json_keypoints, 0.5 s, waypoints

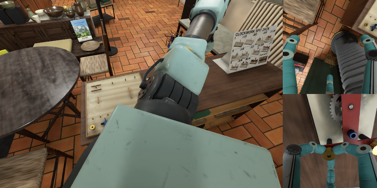R -86 -746 79, 0 0 -100, 0 -100 0, 19, tips 0 -19 132, 14 7 131, -14 12 131. L 488 56 375, 0 0 -100, 0 -100 0, 142, tips 0 82 147, 71 -41 147, -71 -41 147. Base. Head -71 53. Camera 48 -74 654, 19 -57 -80, -95 -33 0
{"right": {"points": [-86.5, -745.5, 198.6, -86.5, -726.4, 78.6, -86.4, -765.5, 78.7], "thumb": [0.0, -18.9, 132.3], "index": [13.9, 7.1, 130.7], "middle": [-13.9, 11.5, 131.5]}, "left": {"points": [487.9, 55.9, 494.7, 487.8, -24.9, 374.5, 487.6, 137.2, 374.8], "thumb": [0.0, 82.0, 146.6], "index": [71.1, -41.0, 146.5], "middle": [-71.1, -41.1, 146.5]}, "base": [0.0, 0.0, 0.000], "head": [-1.239, 0.925]}

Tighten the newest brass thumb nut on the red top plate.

{"right": {"points": [-87.6, -745.0, 199.6, -85.0, -733.6, 79.6, -90.0, -756.8, 79.7], "thumb": [0.0, -7.7, 124.9], "index": [-0.1, 8.9, 124.4], "middle": [-6.5, -5.5, 122.7]}, "left": {"points": [487.5, 56.2, 494.7, 487.5, -24.8, 374.6, 487.3, 137.3, 374.7]}, "base": [0.0, 0.0, -0.001]}
